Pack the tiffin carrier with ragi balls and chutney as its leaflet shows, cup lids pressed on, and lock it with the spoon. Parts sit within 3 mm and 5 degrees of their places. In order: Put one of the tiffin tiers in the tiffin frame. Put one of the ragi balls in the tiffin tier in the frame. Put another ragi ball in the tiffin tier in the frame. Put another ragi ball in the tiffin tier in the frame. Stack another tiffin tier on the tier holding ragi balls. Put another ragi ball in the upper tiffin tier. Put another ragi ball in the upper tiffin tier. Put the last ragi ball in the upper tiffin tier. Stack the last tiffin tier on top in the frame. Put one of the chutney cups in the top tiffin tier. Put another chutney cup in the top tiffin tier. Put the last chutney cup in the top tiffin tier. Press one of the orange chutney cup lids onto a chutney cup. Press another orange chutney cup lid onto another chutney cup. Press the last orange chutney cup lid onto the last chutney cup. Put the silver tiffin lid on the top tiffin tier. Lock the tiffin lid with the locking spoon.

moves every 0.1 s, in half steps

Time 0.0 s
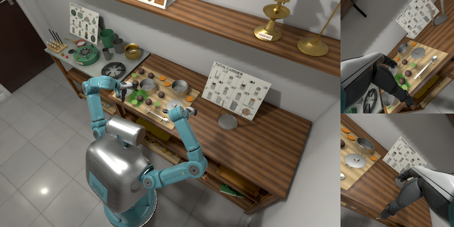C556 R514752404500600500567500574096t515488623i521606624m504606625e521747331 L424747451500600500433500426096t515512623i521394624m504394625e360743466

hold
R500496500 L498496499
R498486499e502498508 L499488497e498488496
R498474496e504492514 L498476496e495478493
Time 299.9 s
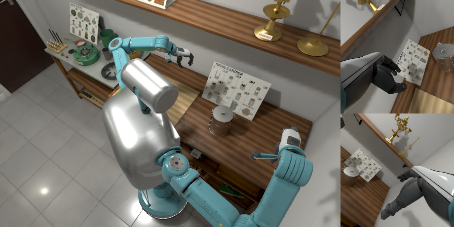C556 R587663318515597521555474580096t515488623i521606624m504606625e547682253 L513707475513599505407514467036t515478624i521428626m504427625e417682487

L440412528500480500500
L437414521500480500500
L433416517500478500500
L431420516499478502500
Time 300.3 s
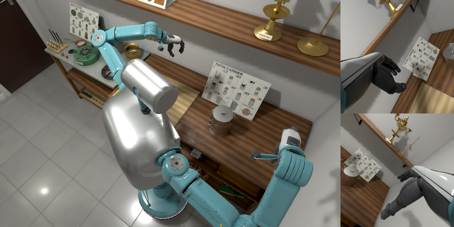C556 R587663318515597522555474580096t515488623i521606624m504606625e547682253 L500689480513599507413514453036t515478624i521428626m504427625e402664477

L437426512499480502500
L447438511500482500500
L469464505
L489488503
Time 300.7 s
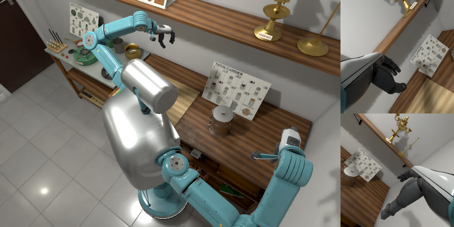C556 R587663318515597521555474580096t515488623i521606624m504606625e548682253 L489676482512599508419515443036t515478624i521428626m504427625e396660470

hold
hold
hold
B500500502
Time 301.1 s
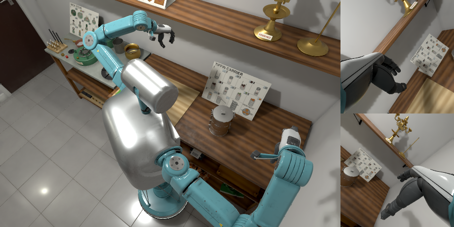C556 R587663318515597521555474580096t515488623i521606624m504606625e548682253 L489676482512599508419514443036t515478624i521428626m504427625e396660470

B499500509
B499500518
B500500527
B500500535
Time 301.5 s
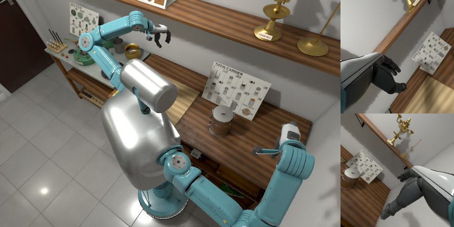C556 R588663323514597522552474582096t515488623i521606624m504606625e553682258 L484676483511599508421514440036t515478624i521428626m504427625e390660466

B500500543
B500500551
B500500558
B500500564
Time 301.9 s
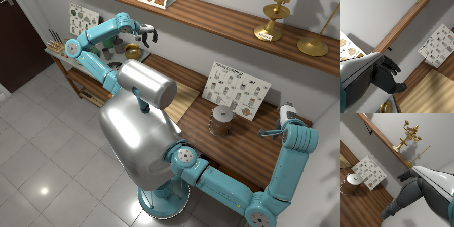C556 R592663341511597524540474588096t515488623i521606624m504606625e567682273 L466676485510599510430514430036t515478624i521428626m504427625e374660454

B500500569
B500500574
B500500577
B499500579
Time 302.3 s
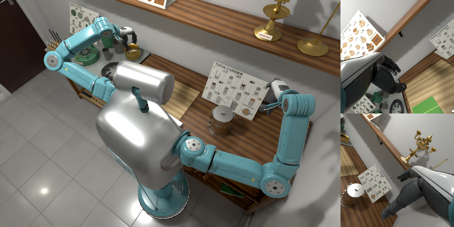C556 R592663374504597526517474595096t515488623i521606624m504606625e583682298 L435676482507599512450514415036t515478624i521428626m504427625e355660432

B499500579
B500499579
B500499578
B500500576
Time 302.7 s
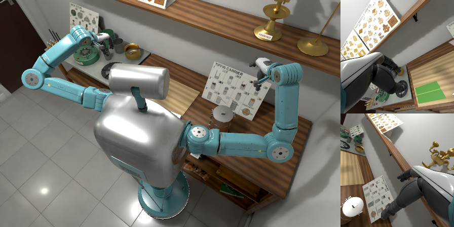C556 R584663405498597526493474596096t515488623i521606624m504606625e594682330 L405676472504599514472514405036t515478624i521428626m504427625e341660404

B500500573
B500500569
B500500563
B500500557
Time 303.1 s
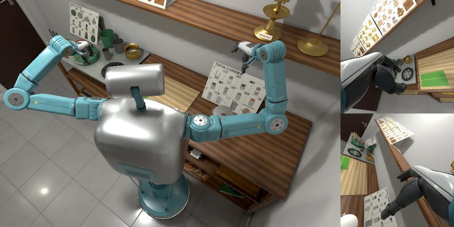C556 R571663430493597525473474593096t515488623i521606624m504606625e597682359 L382676457501599514493514401036t515478624i521428626m504427625e334660377

B500500550
B500500542
B500500534
B500500526
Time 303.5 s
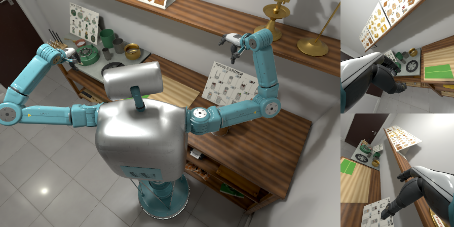C556 R561663444489597524460474588096t515488623i521606624m504606625e596682377 L370676446499599514507514401036t515478624i521428626m504427625e332660359

B500500517
hold
hold
hold
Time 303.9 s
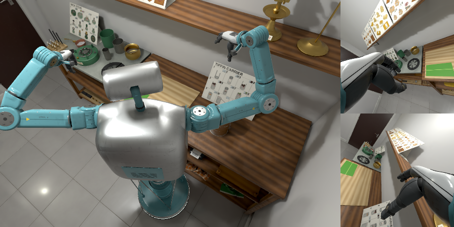C556 R558663447489597523458474587096t515488623i521606624m504606625e595682381 L367676443499599514509514401036t515478624i521428626m504427625e332660356

hold
hold
R483530509498508499500t500504501i500496501m500496500
R466562519496518500500t500510501i500490501m500490500
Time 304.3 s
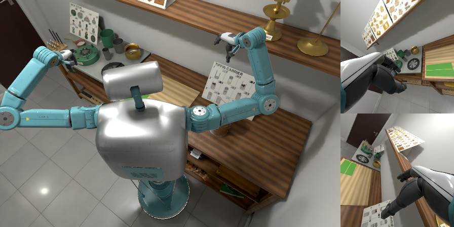C556 R557665447489597523460474588096t515489623i521605625m504606625e596682380 L367676443499599514509514401036t515478624i521428626m504427625e332660356

R456586525493526500500t500511501i500488501m500488500
R451594529493528500500t500512500i500488500m500488500
R448598530493530500500t500512500i500489500m500488500
R446600529493528500500t500512500i500489500m500488500
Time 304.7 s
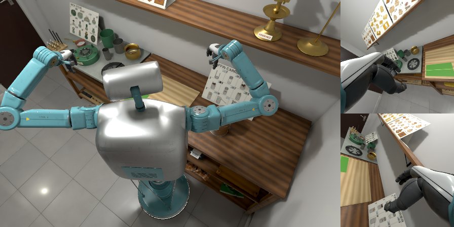C556 R547685453494598520478479595072t515503624i521589626m504591625e596686379 L367676443499599514509514401036t515478624i521428626m504427625e332660356

R448600526494528499500t500513500i500489500m500488500
R448600523494528499500t500512500i500489500m500488500
R447600520493528500500t500511500i500488500m500488500
R446600517493528500500t500509500i500488500m500488500
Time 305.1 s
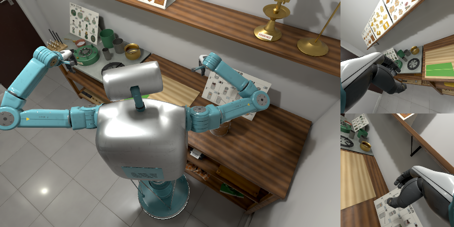C556 R535709458498599515501485599039t515519624i521573626m504574625e592694389 L367676443499599514509514401036t515478624i521428626m504427625e332660356

R447600516494526499500t500509500i500487500m500488500
R446600513496524500500t500510500i500489500m500488500
R447602508495524501500t500510500i500494500m500495500
R447602504493524500500t500501500e451558545
